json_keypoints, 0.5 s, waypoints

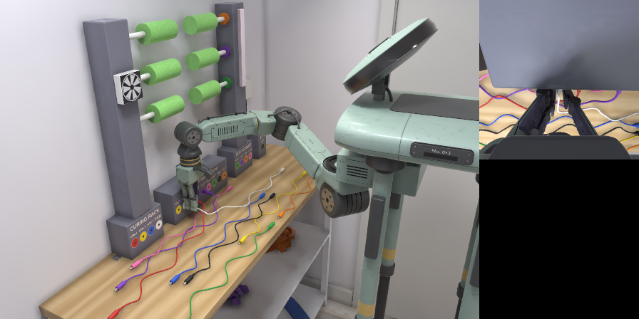R 695 111 62, 2 0 -100, 2 -100 0, 11. Base. Camera -65 1091 753, 46 -79 -40, -87 -49 -3
{"arm": {"points": [692.8, 109.9, 181.6, 694.9, 126.2, 61.7, 695.5, 94.9, 61.5]}, "base": [0.0, 0.0, 0.000]}

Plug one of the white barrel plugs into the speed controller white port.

{"arm": {"points": [702.2, 109.9, 181.5, 707.3, 120.5, 61.6, 707.7, 100.5, 61.5]}}
